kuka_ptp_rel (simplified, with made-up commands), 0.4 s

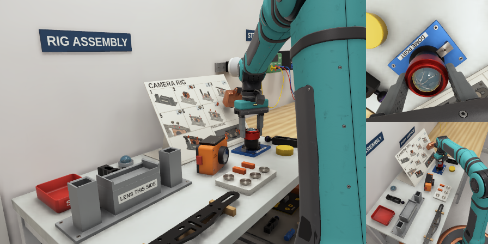R joints 42 9 101 0 69 -22, 561 -450 65, 1 0 -100, 35 94 0, 58. Camera -36 334 323, 76 -61 -21, -63 -77 -5

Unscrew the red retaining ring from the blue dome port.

PTP_REL {A1 0.05, A2 0.06, A3 0.12, A4 -0.03, A5 -0.45, A6 28.34}
GRIP(74.1)
